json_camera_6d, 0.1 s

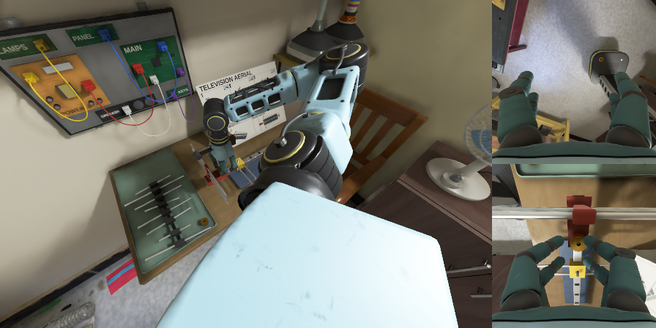R -80 10 624, -1 62 78, -58 -64 50, 27, tips 19 -22 131, 19 21 131, -19 22 131, -19 -22 131. L -410 482 9, 0 62 79, 41 -72 56, 112, tips 19 66 131, 19 -66 131, -19 -66 131, -19 66 131. Base. Head -66 52. Camera 1416, 0 -62 -79
{"right": {"position": [-0.080, 0.010, 0.624], "rotation": [-0.812, 0.454, -0.368, -0.584, -0.639, 0.501], "gripper": 0.027, "thumb": [0.019, -0.022, 0.131], "index": [0.019, 0.021, 0.131], "middle": [-0.019, 0.022, 0.131], "ring": [-0.019, -0.022, 0.131]}, "left": {"position": [-0.410, 0.482, 0.009], "rotation": [-0.914, -0.320, 0.251, 0.406, -0.720, 0.562], "gripper": 0.112, "thumb": [0.019, 0.066, 0.131], "index": [0.019, -0.066, 0.131], "middle": [-0.019, -0.066, 0.131], "ring": [-0.019, 0.066, 0.131]}, "base": [0.000, 0.000, 0.000], "head": [-1.153, 0.907]}

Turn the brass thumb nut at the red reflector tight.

{"right": {"position": [-0.080, 0.005, 0.624], "rotation": [-0.813, 0.453, -0.366, -0.582, -0.639, 0.503], "gripper": 0.027, "thumb": [0.019, -0.022, 0.131], "index": [0.019, 0.022, 0.131], "middle": [-0.019, 0.022, 0.131], "ring": [-0.019, -0.023, 0.131]}, "left": {"position": [-0.408, 0.481, 0.009], "rotation": [-0.914, -0.320, 0.251, 0.406, -0.719, 0.563], "gripper": 0.112, "thumb": [0.019, 0.066, 0.131], "index": [0.019, -0.066, 0.131], "middle": [-0.019, -0.066, 0.131], "ring": [-0.019, 0.066, 0.131]}, "base": [0.000, 0.000, -0.001], "head": [-1.153, 0.907]}
